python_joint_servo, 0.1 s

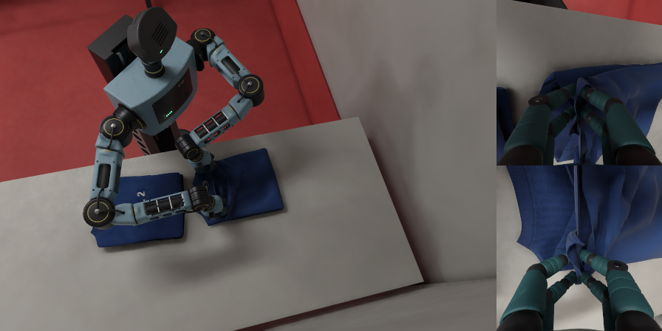R joints 79 63 -86 116 81 -70 3, 465 -196 69, 18 21 -96, 62 73 28, 0, tips 18 -10 130, 19 6 131, -19 7 132, -19 -9 131. L joints 92 -7 -100 101 -96 94 158, 315 -75 69, 18 21 -96, 62 74 27, 0, tips 18 2 130, 19 -9 132, -19 -9 132, -19 7 133. Torso joints 644. Base. Camera 700 -439 1362, -18 33 -93, 81 58 5
right.servo_j([1.373, 1.095, -1.507, 2.019, 1.422, -1.227, 0.060])
right.gripper.move(0.000)
right.move_thumb(0.018, -0.010, 0.130)
right.move_index(0.019, 0.006, 0.131)
right.move_middle(-0.019, 0.007, 0.132)
right.move_ring(-0.019, -0.009, 0.131)
left.servo_j([1.613, -0.130, -1.749, 1.758, -1.673, 1.639, 2.762])
left.gripper.move(0.000)
left.move_thumb(0.018, 0.002, 0.130)
left.move_index(0.019, -0.009, 0.132)
left.move_middle(-0.019, -0.009, 0.132)
left.move_ring(-0.019, 0.007, 0.133)
torso.move(0.644)
base.move(0.000, 0.000, 0.000)

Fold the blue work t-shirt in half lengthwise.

right.servo_j([1.353, 1.111, -1.516, 2.026, 1.405, -1.205, 0.055])
right.move_thumb(0.018, 0.014, 0.116)
right.move_index(0.019, -0.029, 0.104)
right.move_middle(-0.019, -0.031, 0.104)
right.move_ring(-0.019, 0.027, 0.105)
left.servo_j([1.600, -0.147, -1.766, 1.752, -1.685, 1.629, 2.775])
left.move_thumb(0.018, -0.022, 0.115)
left.move_index(0.019, 0.029, 0.104)
left.move_middle(-0.019, 0.030, 0.104)
left.move_ring(-0.019, -0.033, 0.103)
